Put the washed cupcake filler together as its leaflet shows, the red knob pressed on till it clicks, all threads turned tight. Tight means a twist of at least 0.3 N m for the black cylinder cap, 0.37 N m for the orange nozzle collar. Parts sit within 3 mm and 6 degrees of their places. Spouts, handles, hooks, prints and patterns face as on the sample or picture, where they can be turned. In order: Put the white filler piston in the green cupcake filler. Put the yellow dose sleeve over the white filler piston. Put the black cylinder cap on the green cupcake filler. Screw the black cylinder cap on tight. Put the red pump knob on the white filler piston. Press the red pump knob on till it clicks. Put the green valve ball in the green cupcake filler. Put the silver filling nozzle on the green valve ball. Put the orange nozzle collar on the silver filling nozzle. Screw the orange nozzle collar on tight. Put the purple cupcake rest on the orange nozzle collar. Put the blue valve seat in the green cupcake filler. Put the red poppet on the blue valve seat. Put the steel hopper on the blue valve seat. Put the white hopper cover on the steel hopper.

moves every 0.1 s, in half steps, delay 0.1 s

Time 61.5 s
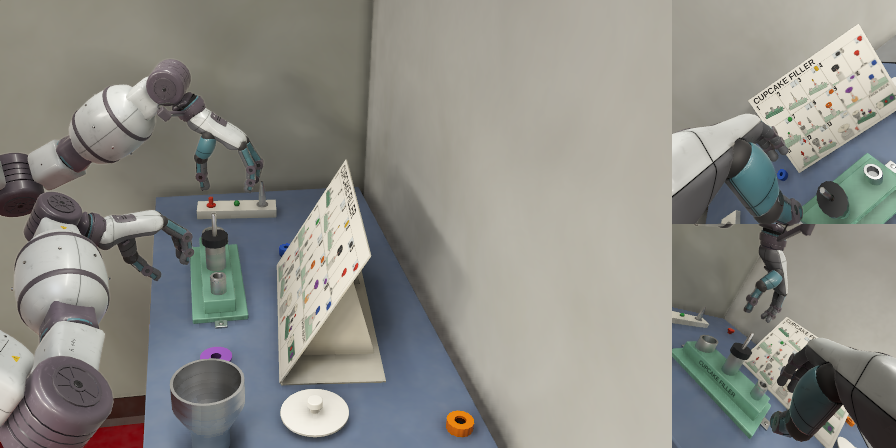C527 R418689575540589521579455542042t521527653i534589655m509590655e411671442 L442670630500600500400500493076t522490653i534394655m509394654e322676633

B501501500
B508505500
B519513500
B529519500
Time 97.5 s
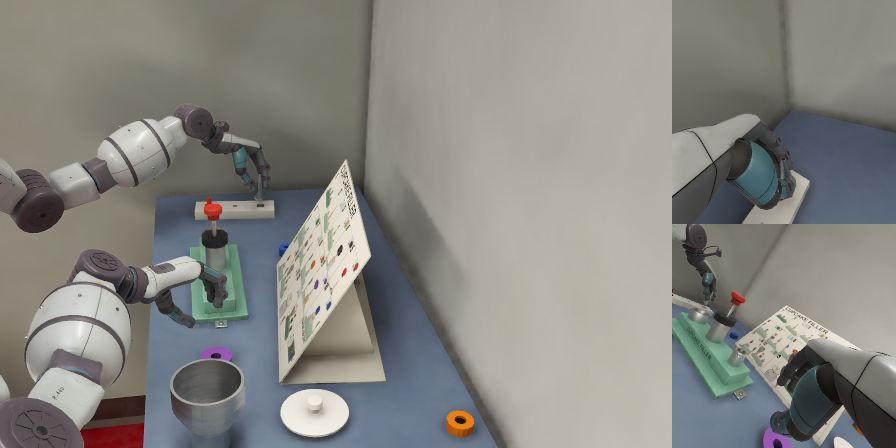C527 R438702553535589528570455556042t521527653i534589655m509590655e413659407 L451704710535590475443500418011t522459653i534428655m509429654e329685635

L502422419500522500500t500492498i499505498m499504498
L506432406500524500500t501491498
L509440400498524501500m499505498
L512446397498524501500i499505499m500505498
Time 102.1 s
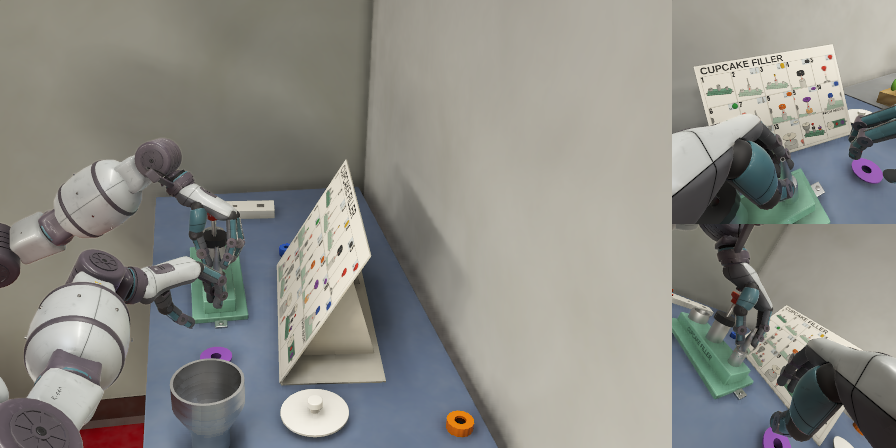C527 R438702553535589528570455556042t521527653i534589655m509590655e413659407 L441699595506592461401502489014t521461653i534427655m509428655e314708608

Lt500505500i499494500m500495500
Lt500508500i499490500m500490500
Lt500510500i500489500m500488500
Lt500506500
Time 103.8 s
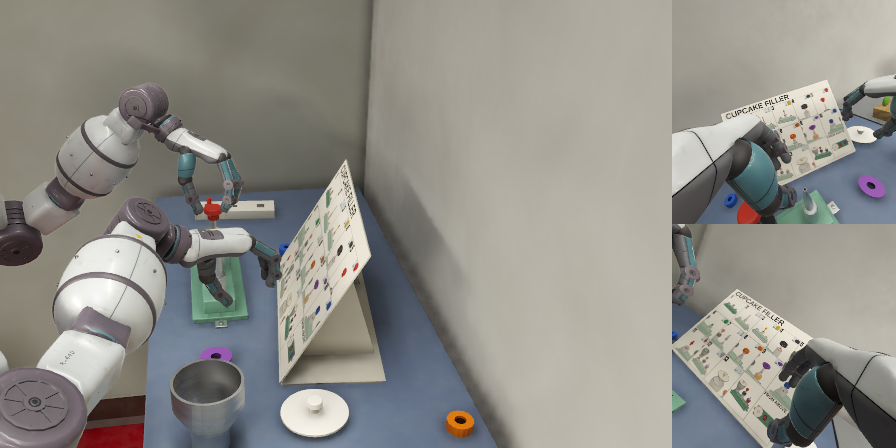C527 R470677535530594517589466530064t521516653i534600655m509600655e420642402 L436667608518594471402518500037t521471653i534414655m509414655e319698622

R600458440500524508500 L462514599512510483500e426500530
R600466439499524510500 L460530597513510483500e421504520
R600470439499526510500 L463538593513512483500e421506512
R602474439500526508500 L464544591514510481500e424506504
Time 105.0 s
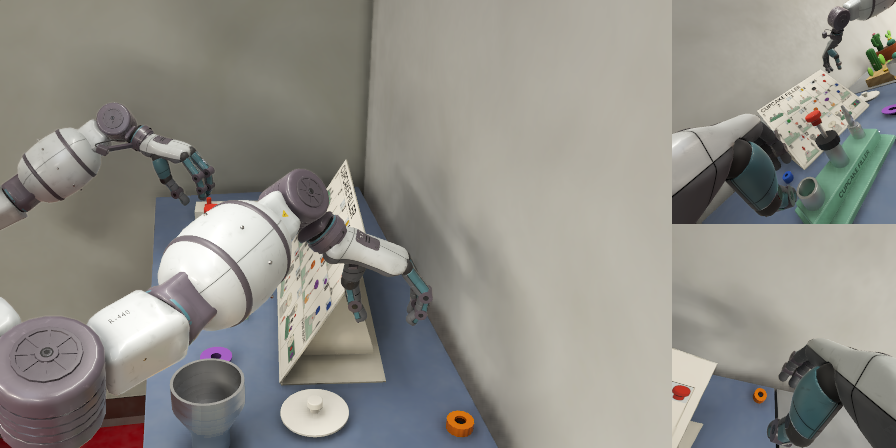C527 R533670502513599505597488481064t521516653i534600655m509600655e429630412 L418689654544589486415546526037t521471653i534414655m509414655e285702624

R600568488498526508500e531514591
R592580499498524508500e530518601
R581590508498524508500e526520608
R567600514498524506500e521522617
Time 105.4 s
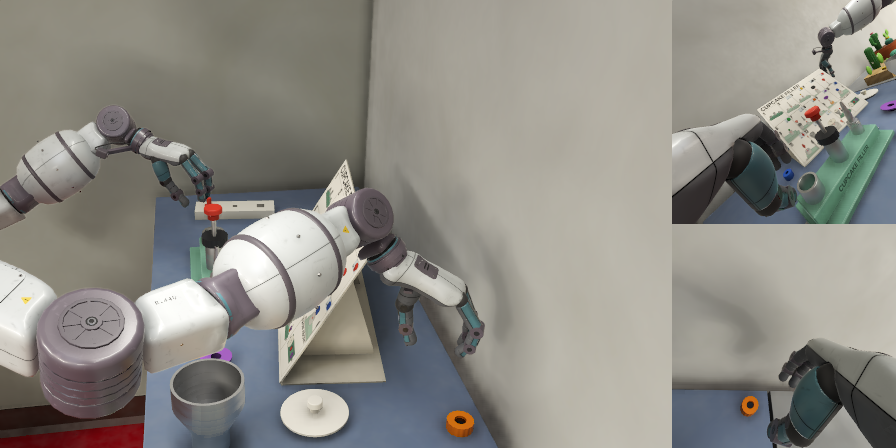C527 R552685501506600503593495464064t521516653i534600655m509600655e435633432 L418690654543589487415545526037t521471653i534414655m509414655e285702624

R549610517498524506500e512526619 L500500500
R537606517498522506500e506524617
R519594512498520506500e501520599
R508576509497514503500
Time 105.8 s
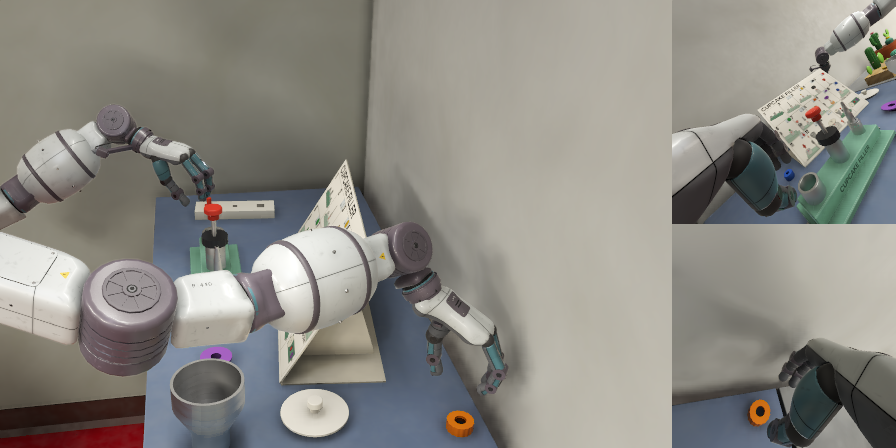C527 R559703503501600502588500452064t521516653i534600655m509600655e437637455 L418690655543589487415545526037t521471653i534414655m509414655e285702624

R503538505498508499500
hold
hold
hold
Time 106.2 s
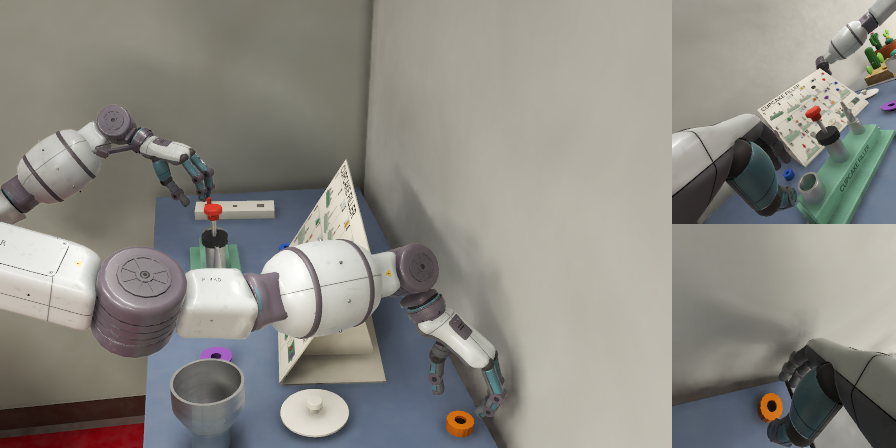C527 R559710504500600501585501447064t521516653i534600655m509600655e437638460 L418690654543589487415545526037t521471653i534414655m509414655e285702624

hold
hold
hold
hold
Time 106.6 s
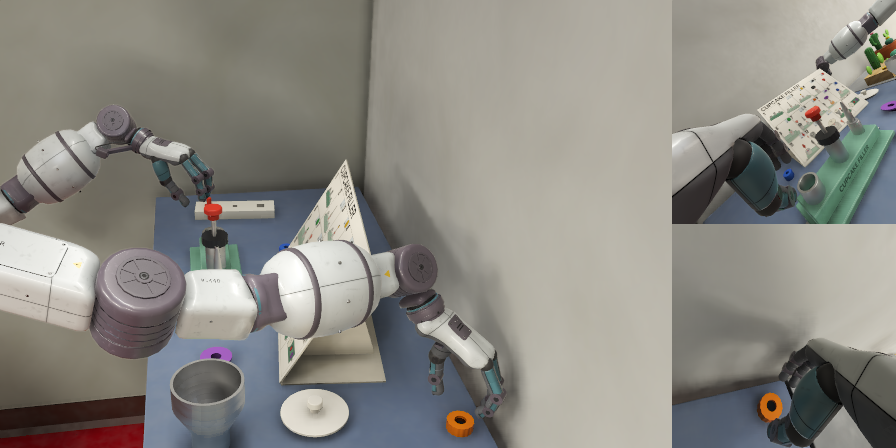C527 R559711504500600501585500447064t521516653i534600655m509600655e437638460 L418690655543589487415545526037t521471653i534414655m509414655e285702624

R502518501
R504536501
R503550503
R505546504
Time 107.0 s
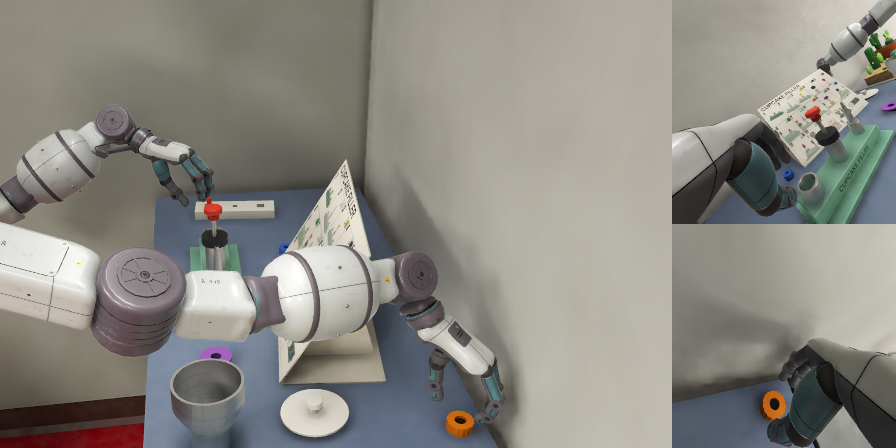C527 R560716504500600501585501447064t521516653i534600655m509600655e436640464 L418690654543589487415545526037t521471653i534414655m509414655e285702624

R504540501
R500534500
R498518499
hold
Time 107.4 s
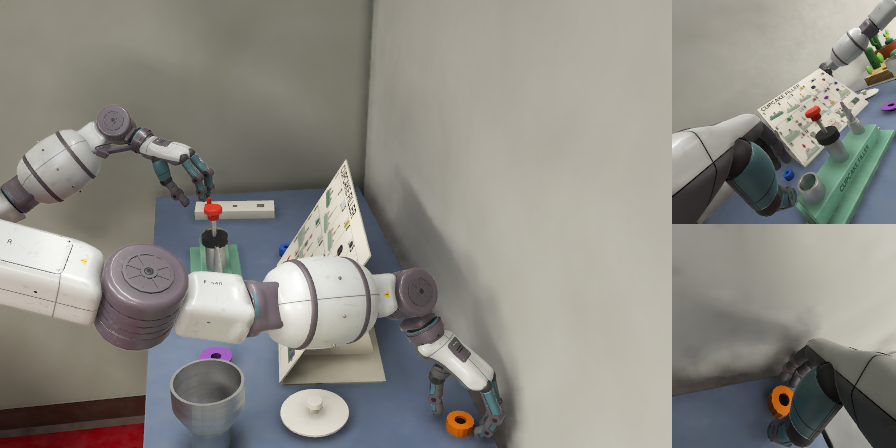C527 R560723505500600501585501447064t521516653i534600655m509600655e435642469 L418690655543589487415545526037t521471653i534414655m509414655e285702624

R500500500
hold
hold
hold
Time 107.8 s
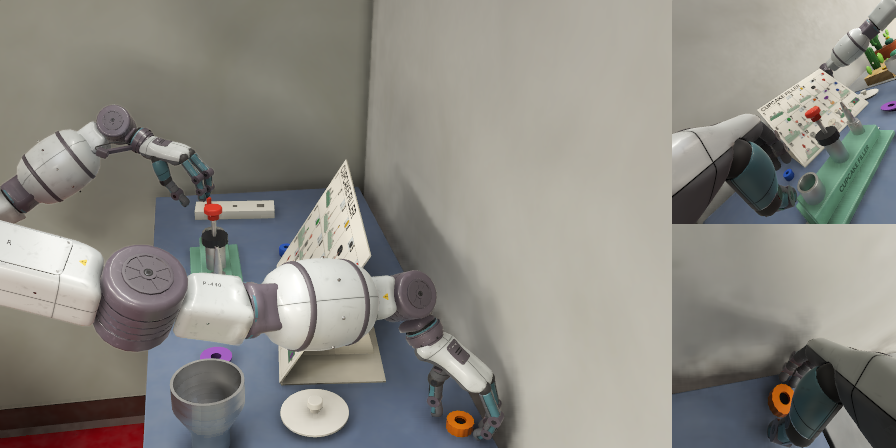C527 R560723505500600501585500447064t521516653i534600655m509600655e435642469 L418690655543589487415545526037t521471653i534414655m509414655e285702624

hold
R502498501
hold
hold
hold
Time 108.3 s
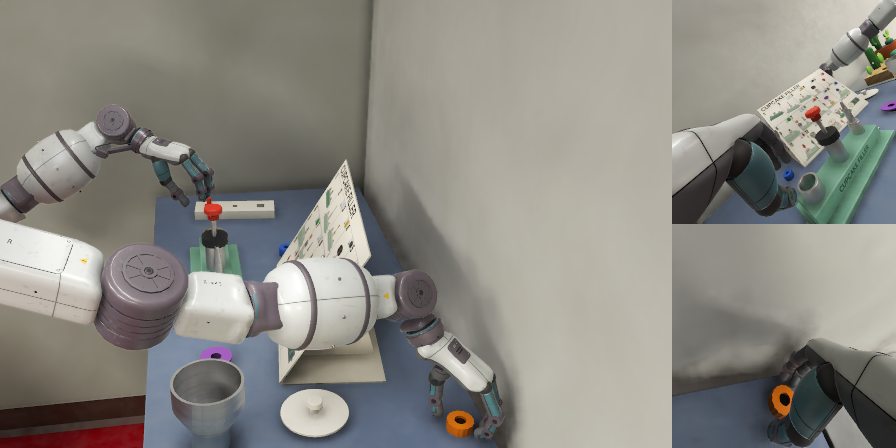C527 R560723505500600501585500447064t521516653i534600655m509600655e435641469 L418690655543589487415545526037t521471653i534414655m509414655e285702624

Rt500505500i500498500m500498500
Rt500508500i500495500m500494500
hold
Rt500505500i500494500m500494500
Rt500504500i500494500m500494500
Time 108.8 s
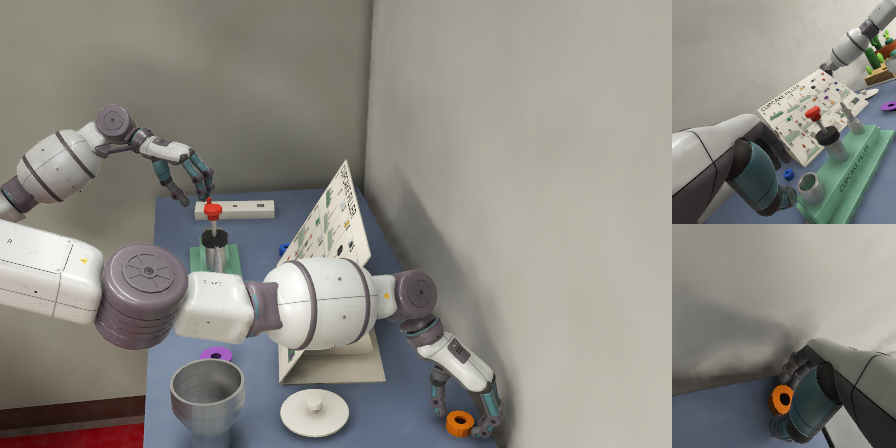C527 R560723505500600501585500447051t521523654i534595655m509594655e435642469 L418690654543589487415545526037t521471653i534414655m509414655e285702624

Ri500494500m500494500
Rt500504500i500494500m500494500
Rt500499500i500494500m500499500
Ri500494500
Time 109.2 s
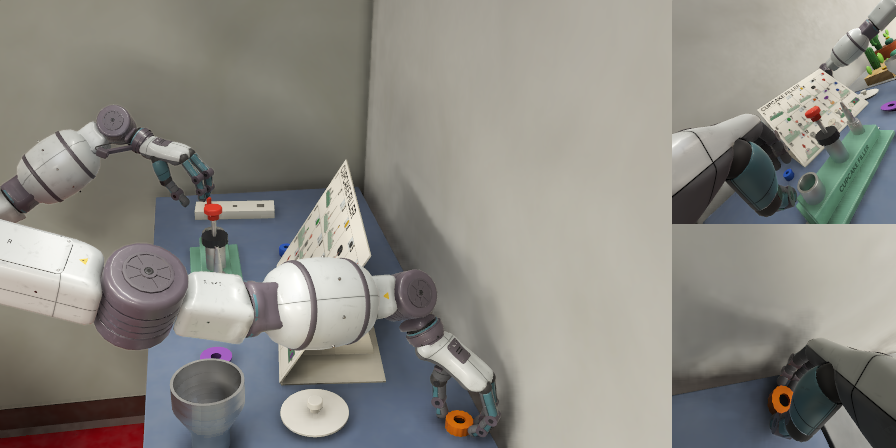C527 R560723505500600501585500447043t521525654i534587655m509589655e435642469 L418690654543589487415545526037t521471653i534414655m509414655e285702624

Rt500505499i499498499m500497499
Rt501515498i499496499m499493498
Rt502523496i499493498m499490497
R500496500t502523495i499490498m499489497
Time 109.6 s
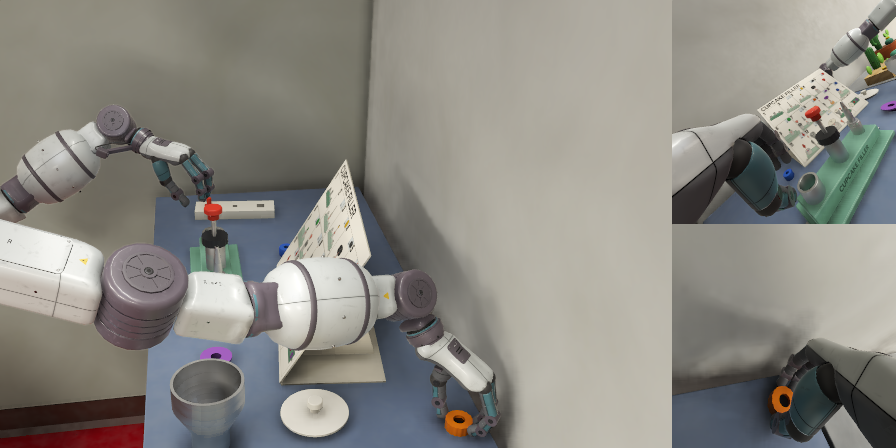C527 R560723505500600501585500447040t522527653i534586655m509588655e435642469 L418690654543589487415545526037t521471653i534414655m509414655e285702624

R500474500500498500500t501518496i499491498m500490497
R500446500500494500500
R496414501500490500500t501518496i499490498e512474433
R491396503500486500500t501520495i498489497m500489496
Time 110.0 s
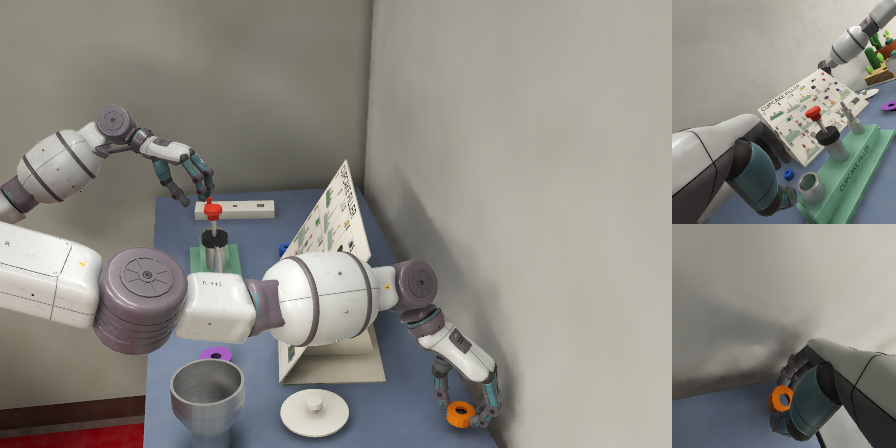C527 R560714505501600501587500450039t522527653i534586655m509588655e436639461 L418690655543589486415545526037t521471653i534414655m509414655e285702624

R483388507500484500500
R477386514499482502500
R465390519499482502500t501521495i499490498e505466435
R456392520501482502500e503466436
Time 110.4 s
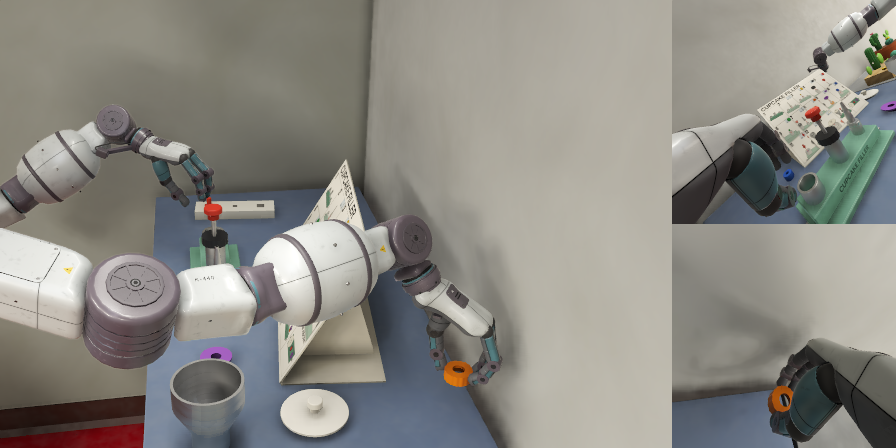C527 R555689508501600500593499462039t522527653i534586654m509587654e438633447 L418690655543589486415545526037t521471653i534414655m509414655e285702624

R444400520501482502500e498470437
R435404522501482502500e495474440
R422416524499482502500e493480441
R413426524499482502500e492484443
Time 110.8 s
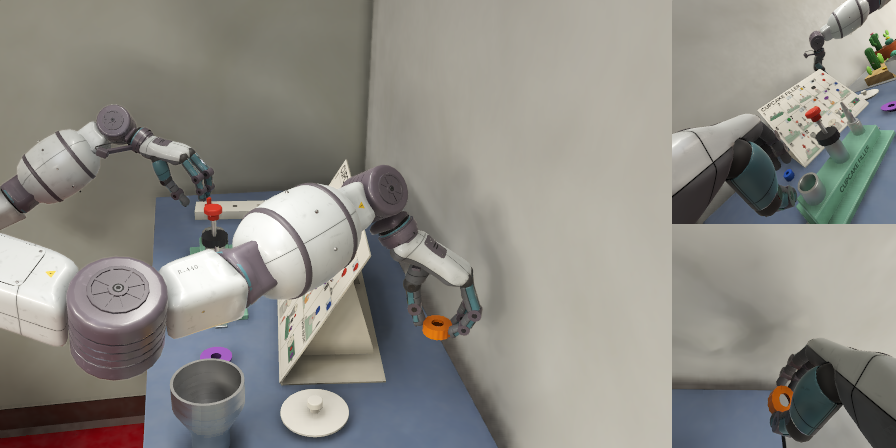C527 R543672512501600501596499472039t522527653i534586655m509587654e437628434 L418690654543589486415545526037t521471653i534414655m509414655e285702624

R405436523499482502500e490488445
R399444522501482502500e487490448
R393456522501482504500e486494450
R389460521501482504500e487494454
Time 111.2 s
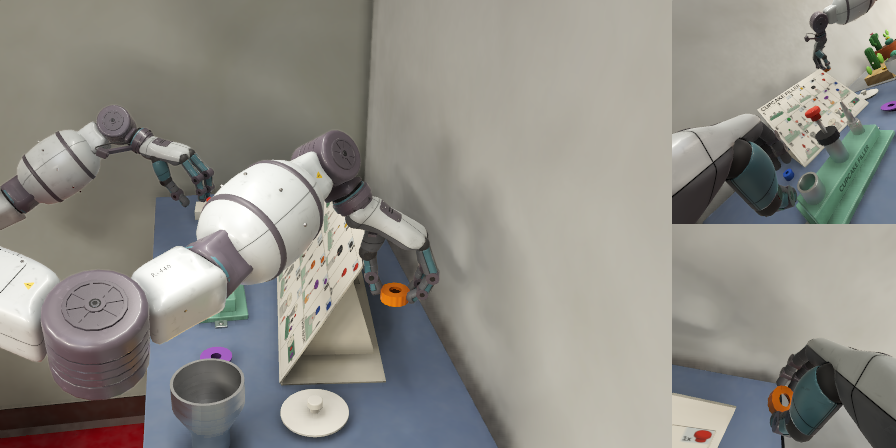C527 R520660516501600501599499486039t522527653i534586655m509587654e434626423 L418690654543589486415545526037t521471653i534414655m509414655e285702624

R387472520499482504500e486498458
R387476520499482502500e486500462
R385482521499482502500e487500467
R383492521501484504500e488504471
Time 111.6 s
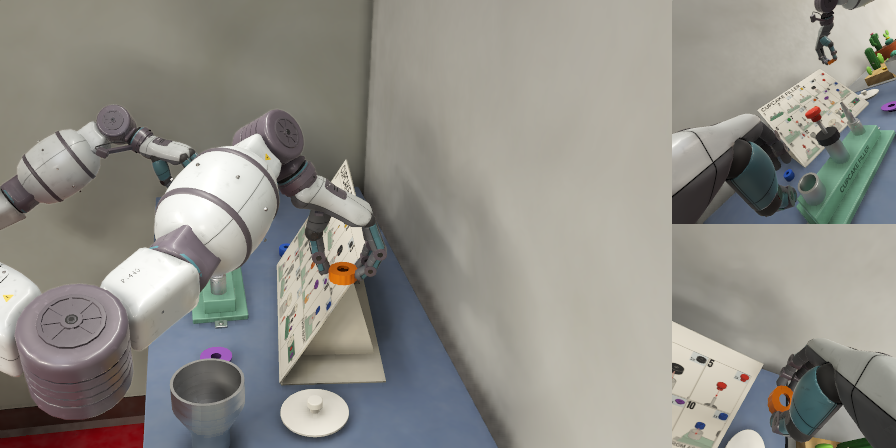C527 R501656520501600500600499496039t522527653i534586655m509587654e431626414 L418690655543589486415545526037t521471653i534414655m509414655e285702624

R384494525501484504500e489504480
R386498526499482504500e490506484
R386504530499482504500e494510492
R387508535499482502500e498512501
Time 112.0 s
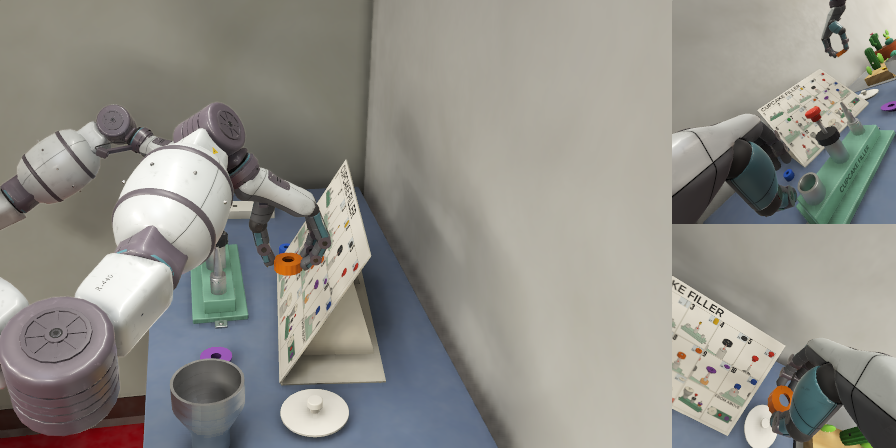C527 R477655524501600501600499508039t522527653i534586655m509587654e429627411 L418690654543589487415545526037t521471653i534414655m509414655e285702624

R390512540499482502500e501514511
R392516547499482502500t500521495m500490497e506518523
R398522555501482504500e510520536
R403526565501482504500e515524548
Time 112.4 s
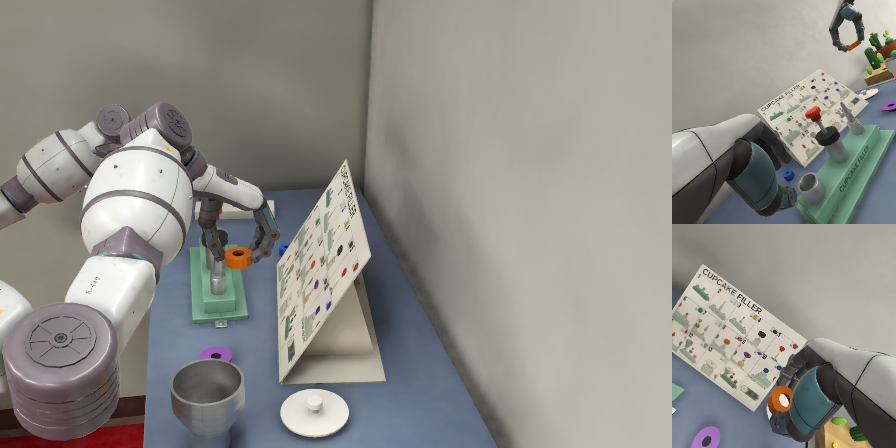C527 R453658535500600501598500522039t521527653i534586655m509588654e430631414 L418690654543589487415545526037t521471653i534414655m509414655e285702624

R413528574499482502500e516526563
R421532582499482502500e517528576
R436534593499484502500e516528584
R451536600499484502500e516528591
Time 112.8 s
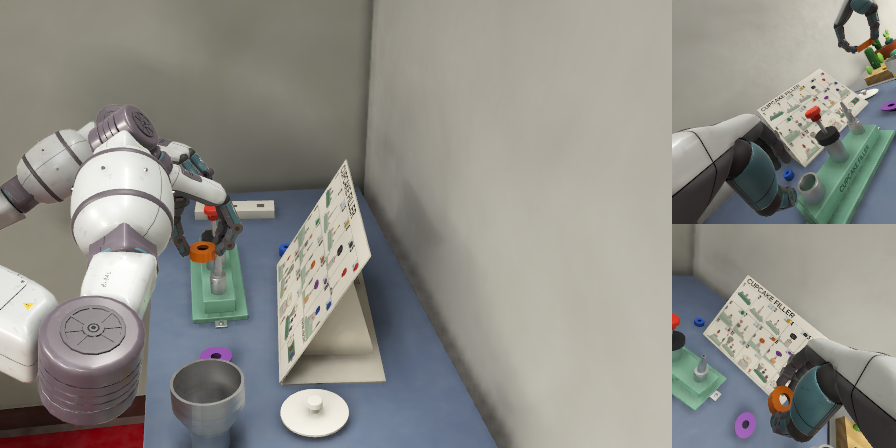C527 R440663549499600501595500532039t521527653i534586655m509588654e433636429 L418690654543589487415545526037t521471653i534414655m509414655e285701624

R468538605500482500500e514526592
R482540607500482500500e511524589
R496536610502482501500e505518587
R506536611502482501500e502514582
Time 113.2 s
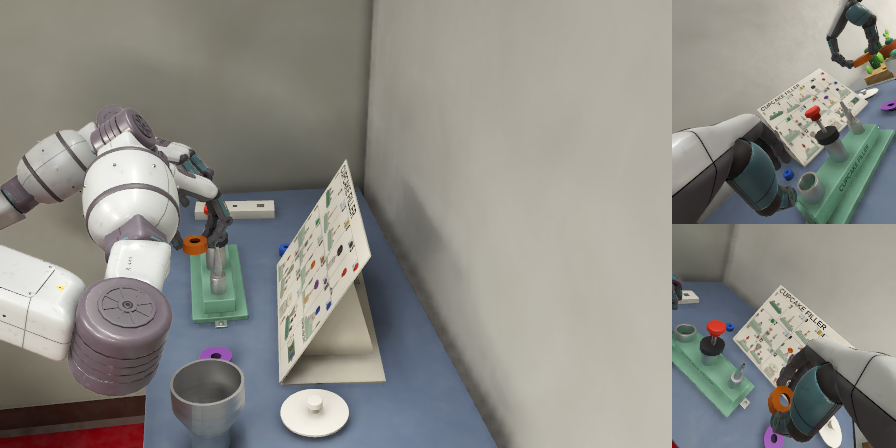C527 R435671570499600500590501543039t521527653i534586655m509588654e436640448 L418690655543589487415545526037t521471653i534414655m509414655e285702624

R518540606502482499500e500512577
R524540599502484499500e498512568
R527536577502488499500
R523530555502490499500
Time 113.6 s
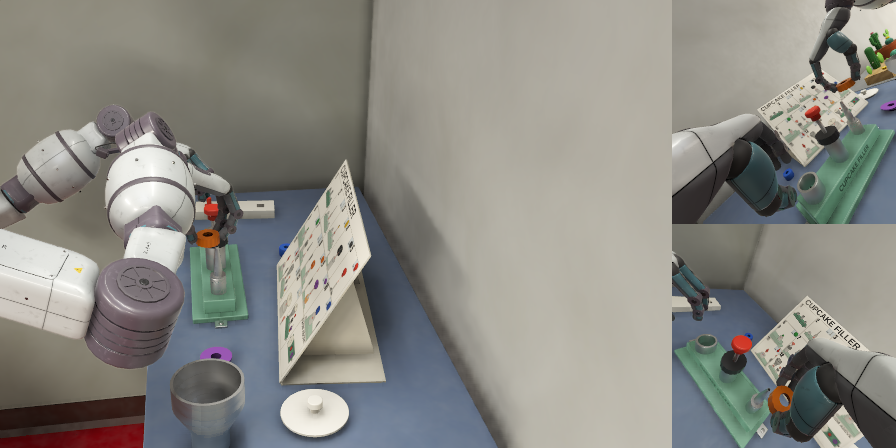C527 R439679590499600500585501553039t521527653i534586655m509588654e435642462 L418690655543589487415545526037t521471653i534414655m509414655e285702624

R515518526
hold
hold
R501500498
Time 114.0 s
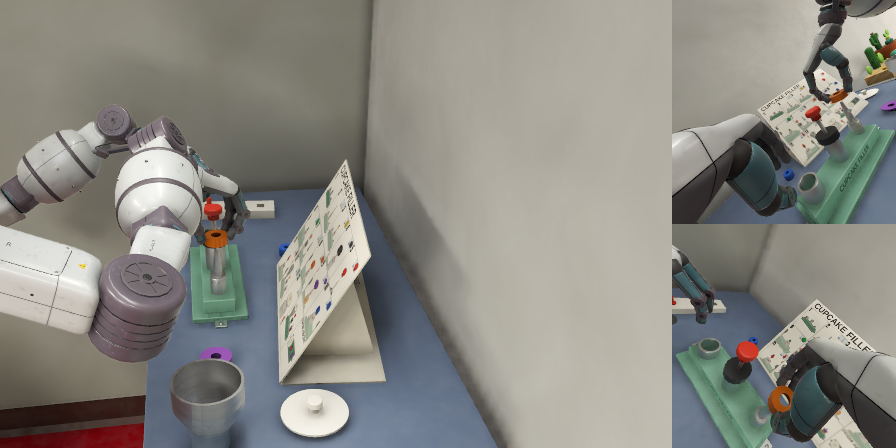C527 R440681593499600500584500555039t521527653i534586655m509588654e435643464 L418690654543589487415545526037t521471653i534414655m509414655e285702624

R502502501502500501500
hold
hold
hold
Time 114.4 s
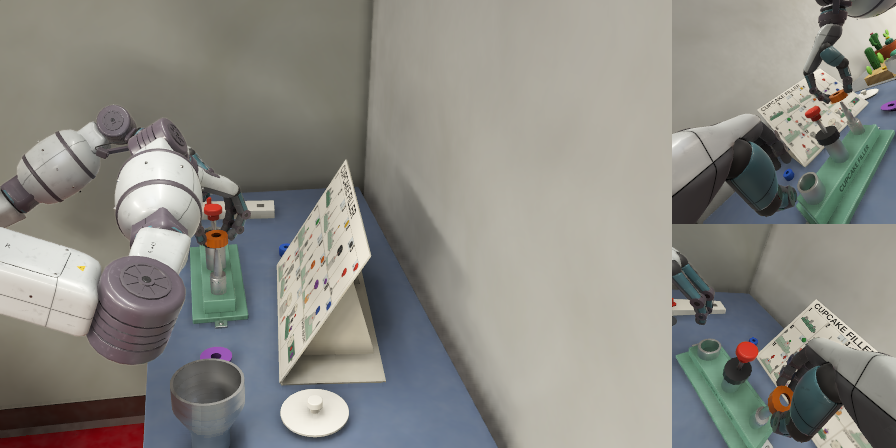C527 R440681593499600501584500555039t521527653i534586655m509588654e435644464 L418690654543589487415545526037t521471653i534414655m509414655e285702624

hold
hold
hold
R498500499
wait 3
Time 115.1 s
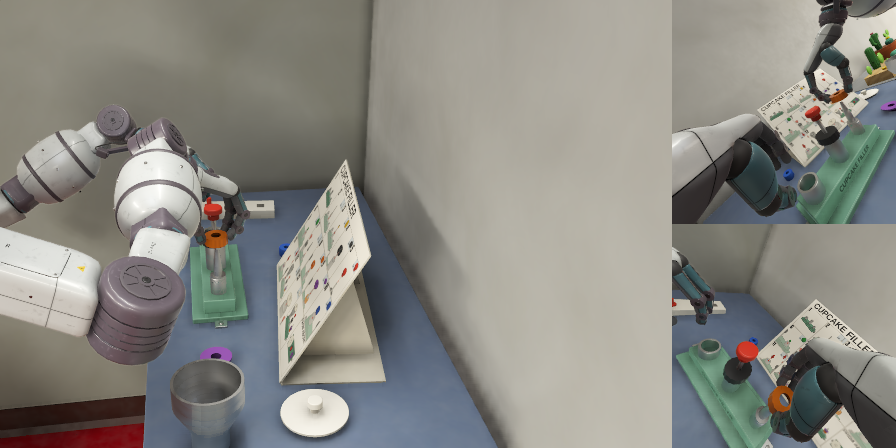C527 R440681593499600501584500555039t521527653i534586655m509588654e435644464 L418690654543589487415545526037t521471653i534414655m509414655e285702624

R500516500
R501534502499500502500
R499548502
R499546502e492518498
R498544501e493516496
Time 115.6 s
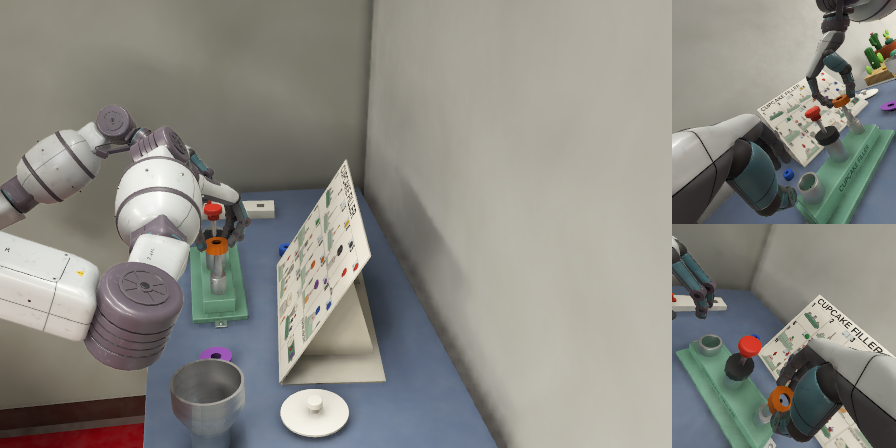C527 R440689594498600501584501555039t521527653i534586655m509588654e433648464 L418690655543589487415545526037t521471653i534414655m509414655e285702624

R500542500e494516494
R501540498
R501532498
R500524500
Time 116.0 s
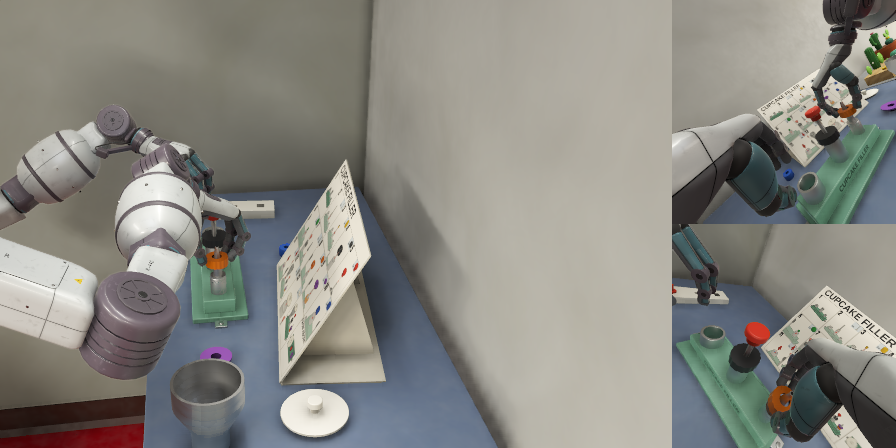C527 R440697594498600501584501555039t521527653i534586655m509588654e432651463 L418690654543589487415545526037t521471653i534414655m509414655e285702624

R498518499
R498518499
R500516500
R500518500
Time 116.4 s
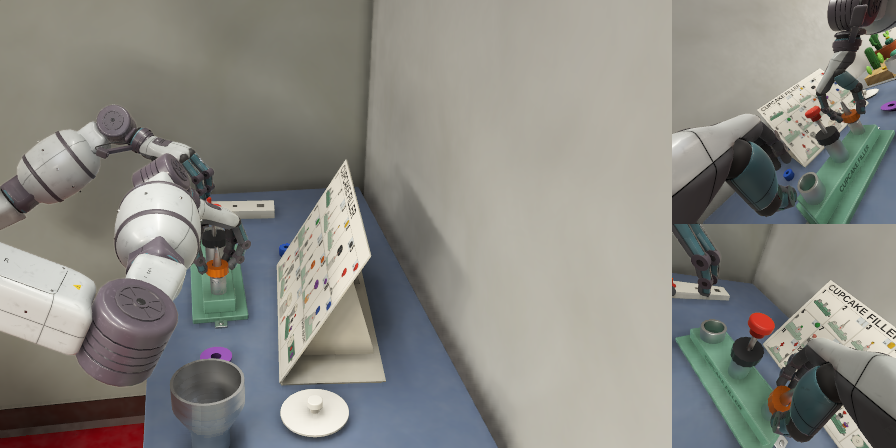C527 R440700594498600501584501555039t521527653i534586655m509588654e431653463 L418690655543589487415545526037t521471653i534414655m509414655e285702624

R500514500
R500510500
Rt502521496
hold
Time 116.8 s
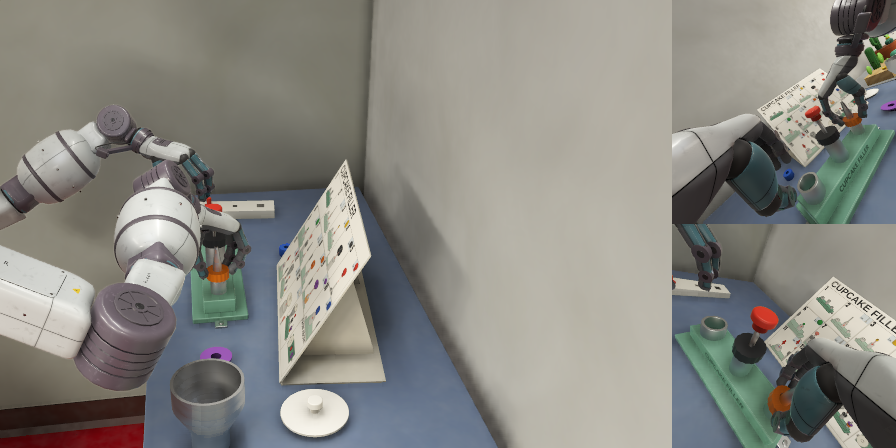C527 R440702594498600501584501555039t521528653i534586655m509588654e430654462 L418690655543589487415545526037t521471653i534414655m509414655e285702624

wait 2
Rt501510498i499495499m500494499
Rt500500499i500500501m500499500
Rt500499500i500501500m500501500
hold
Rt500499500i500501499m500501499
Rm500501500
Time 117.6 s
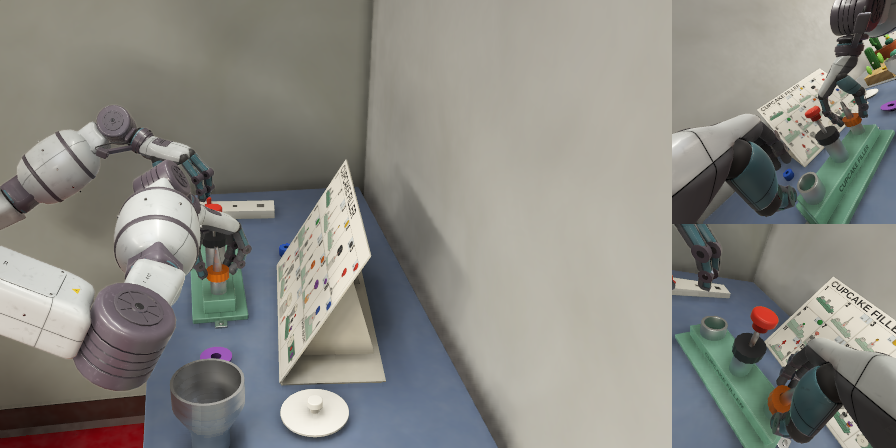C527 R440702594498600501584501555043t521526653i535589655m509590654e430654462 L418690654543589487415545526037t521471653i534414655m509414655e285702624

Rt500495500i500505500m500505500
Rt500493500i499510500m500509500
Rt500491500i499512500m500511500
Rt501493500i499508500m500506500
Ri500503500
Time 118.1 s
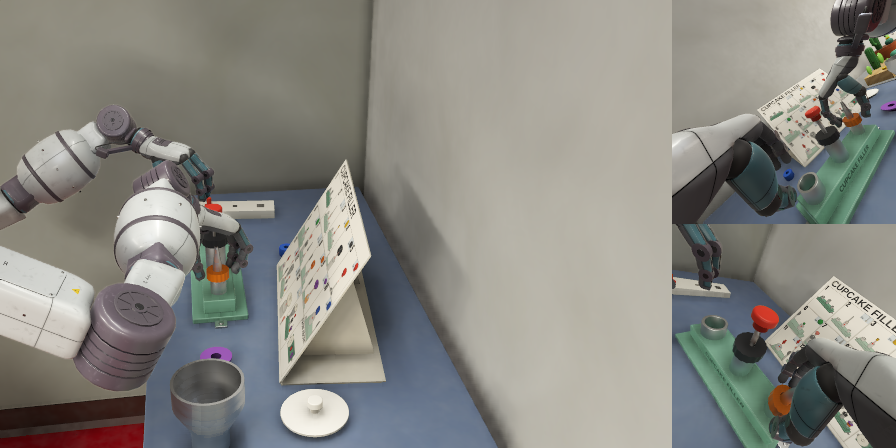C527 R440703594498600501584501555063t521517653i534600655m509601654e430654462 L418690654543589487415545526037t521471653i534414655m509414655e285702624

hold
R509502505
R522508511501500498500
R523512522e502496520
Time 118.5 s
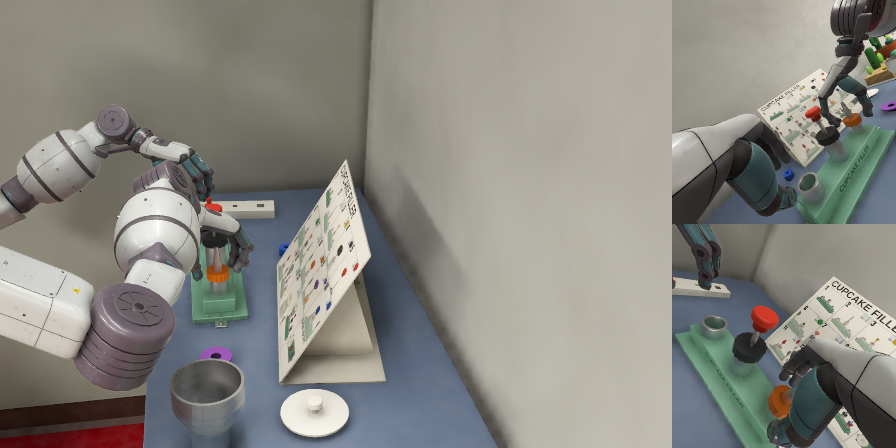C527 R441703594498600501584501555065t521515653i534601655m509601654e430654463 L418690654543589487415545526037t521471653i534414655m509414655e285702624

R508508534
R502502542500498500500t500502500
R507502546t501507500
R523502541t501508500
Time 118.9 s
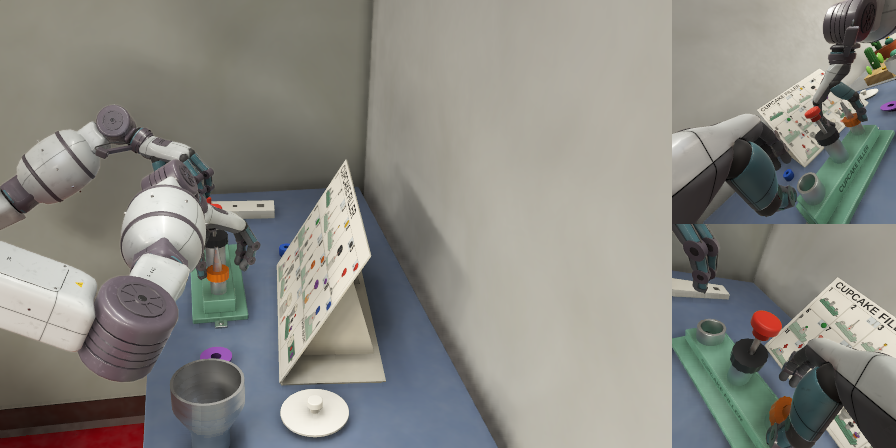C527 R443704602498600501583501556072t522508653i534601655m509601654e430653470 L418690654543589487415545526037t521471653i534414655m509414655e285702624

R536502532t500510500
R547502518501498498500t498511500
R551502503t496510500e506486500
R549502484t494507500e508486481
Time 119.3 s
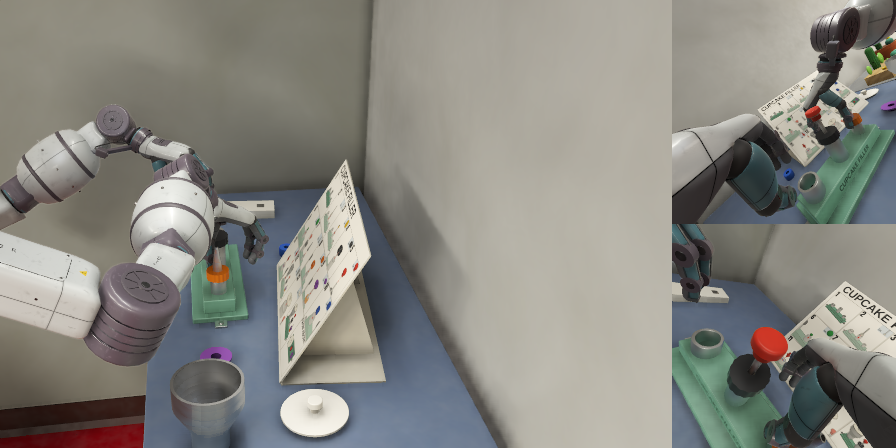C527 R450704607499600500583501556061t526519653i534601655m509601654e430652475 L418690655543589487415545526037t521471653i534414655m509414655e285702624

R542502467t493502500e509490465
R527502454t493498500
R507502448502496501500t494495500
R488502450t496492500
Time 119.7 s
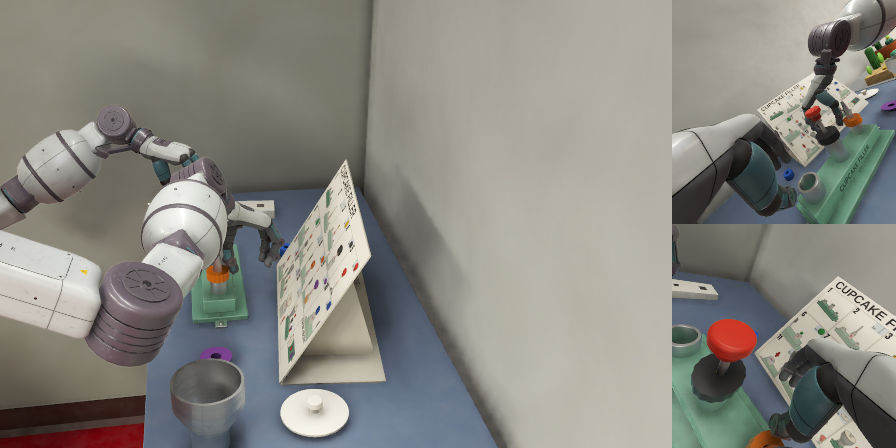C527 R457704599499600501583501556056t520525653i534601655m509601654e432651467 L418690654543589486415545526037t521471653i534414655m509414655e285702624

R470502460t498491500
R460502473500498500500t500490500
R454502486t502491500
R453502503498498499500t504492500e498504501
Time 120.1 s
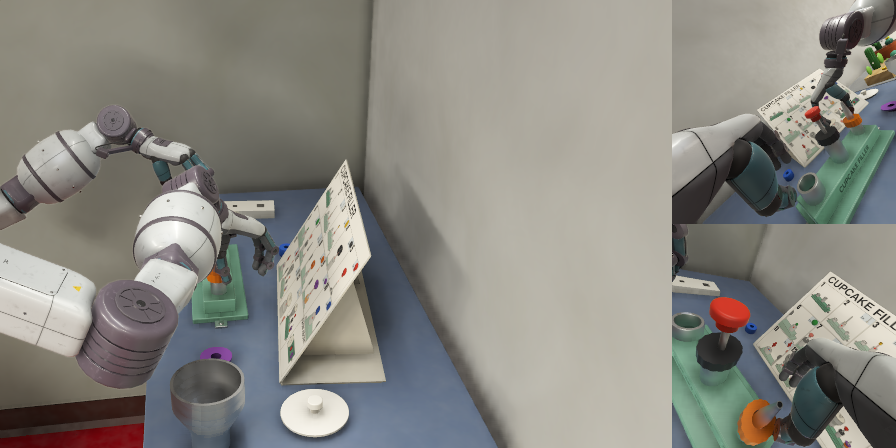C527 R450704593499600501582500558064t516516653i534601655m509601654e431653460 L418690654543589486415545526037t521471653i534414655m509414655e285702624

R456502516t505495501e499502518
R464500529500498500500t506497501e497502530
R473500540t506500501e497504539
R489500545t506503500
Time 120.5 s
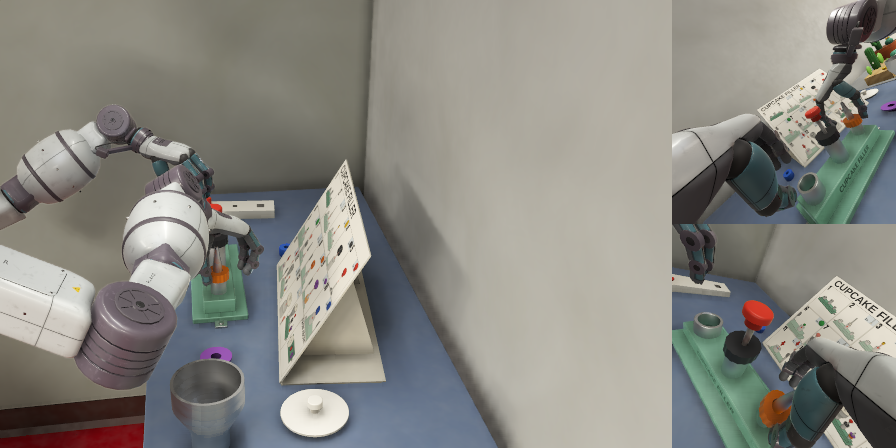C527 R444705596499600501581500559071t519509653i534601655m509601654e431653465 L418690654543589487415545526037t521471653i534414655m509414655e285702624

R503500547500500500500t505506500
R519500541t503508500
R533500535500498500500t501509500
R544502520t499509500
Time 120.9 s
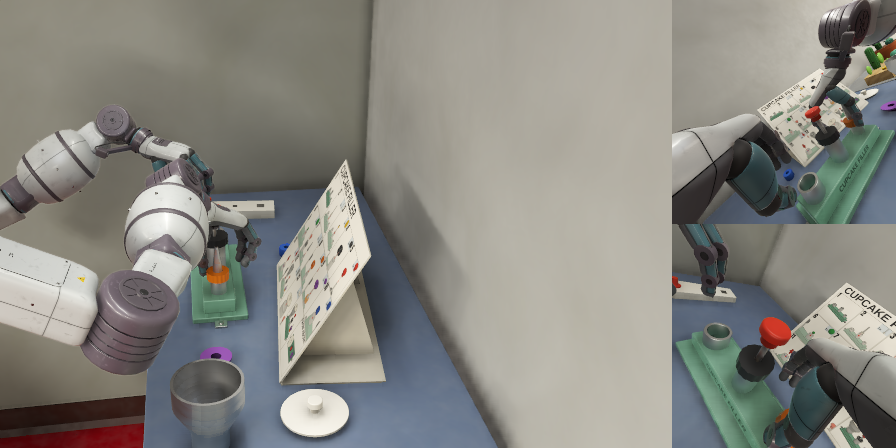C527 R444705605499600501581500559070t525510653i534601655m509601654e430653473 L418690655543589487415545526037t521471653i534414655m509414655e285702624

R551500505t497508500e505486504
R550500486501498498500t495506500e508486486
R545500468t493502500e508490467
R529504454t492499500e506498454
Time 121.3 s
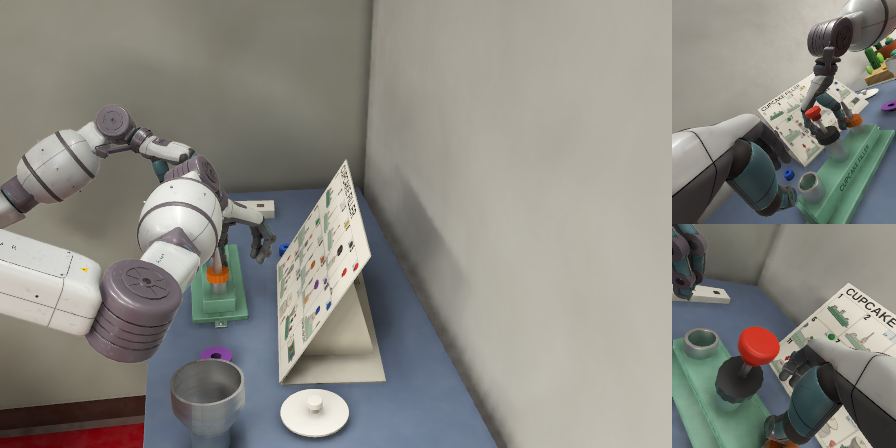C527 R453704606499600501580500560059t527521653i534601655m509601654e431650472 L418690655543589487415545526037t521471653i534414655m509414655e285702624

R509504449t492495500e504500447
R488504450500496500500t494493500
R471504458t497491500
R461502469t500490500
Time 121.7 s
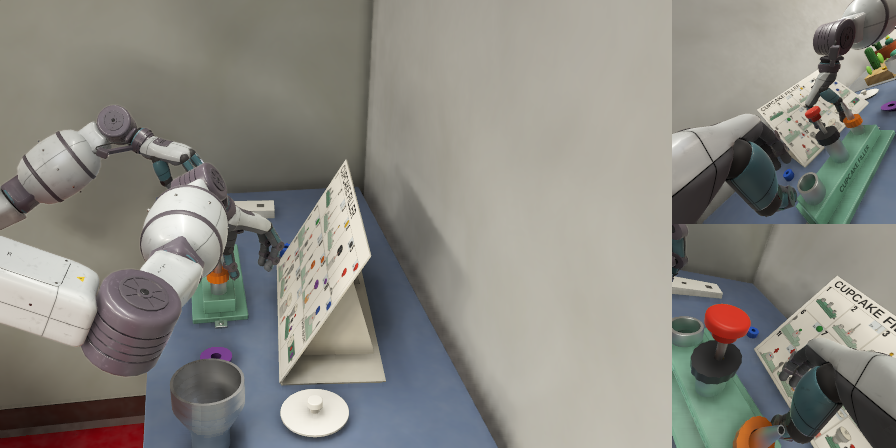C527 R455705597499600501579500561058t517522653i534601655m509601654e432651462 L418690654543589486415545526037t521471653i534414655m509414655e286702624

R455502482t502490500
R452500498500498500500t504492500
R454502513t505495500
R463500526t506498500
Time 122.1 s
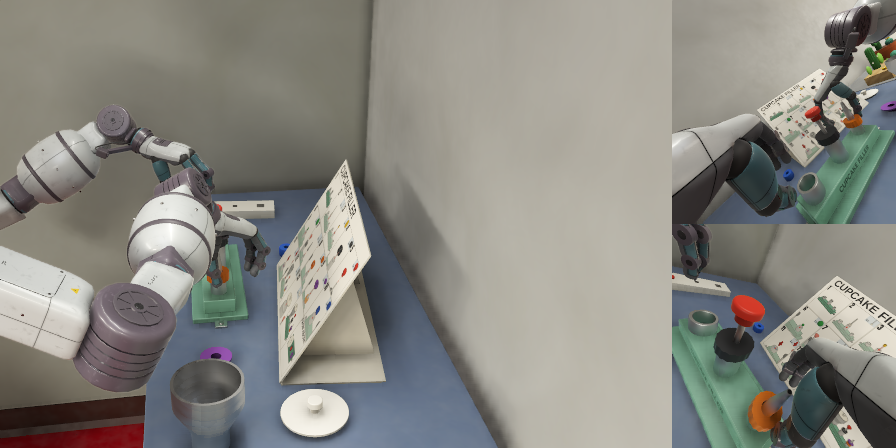C527 R446705594500600501579500562069t517511653i534601655m509601654e431653461 L418690654543589487415545526037t521471653i534414655m509414655e285702624

R472500537t506500500e499500537
R487500544500498500500t506503501
R503500547t505505501
R516502543t503508501
